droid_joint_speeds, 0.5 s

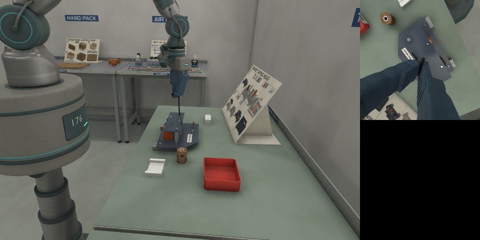R joints -21 34 115 -1 30 -21, 488 172 1061, 0 0 -100, -67 74 -1, 4. Torso joints 376. Base. Camera 615 -716 1324, -12 92 -38, 99 13 1

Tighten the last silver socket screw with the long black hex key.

[-0.21, 0.07, -0.16, 0.01, 0.08, -1.14, 1.00, 0.000, 0.000, 0.000, 0.000]
